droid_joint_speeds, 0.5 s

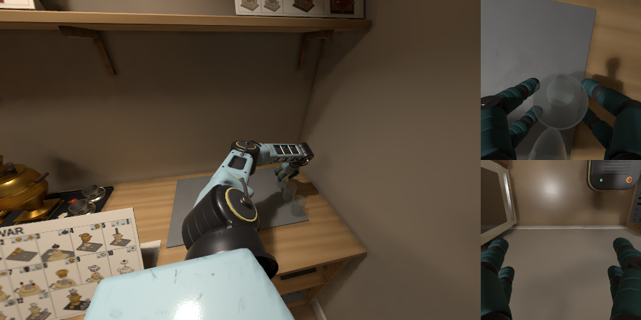R joints 25 128 -16 102 -54 95 90, 331 -478 1208, 0 0 -100, 0 100 0, 112, tips 19 -66 131, 19 66 131, -19 66 131, -19 -66 131. L joints 49 71 -61 61 -121 75 3, 430 671 886, -6 41 -91, 99 17 1, 44, tips 19 30 131, 19 -31 131, -19 -30 131, -19 29 131. Torso joints 741. Base. Head 78 36. Camera 71 86 1457, 17 79 -59, 98 -21 0

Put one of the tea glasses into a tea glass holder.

[0.00, 0.00, 0.00, 0.00, 0.00, 0.00, 0.00, 0.00, 0.000, 0.000, 0.000, 0.000, 0.000, 0.000, 0.000, 0.000, 0.000, 0.000, 0.000, 0.000, 0.03, 0.06, 0.02, 0.08, 0.01, 0.07, 0.00, 0.76, 0.000, -0.012, -0.006, 0.000, 0.021, -0.008, 0.000, 0.023, -0.008, 0.000, -0.023, -0.008, 0.000, 0.000, 0.000, 0.000, 0.00, 0.00]
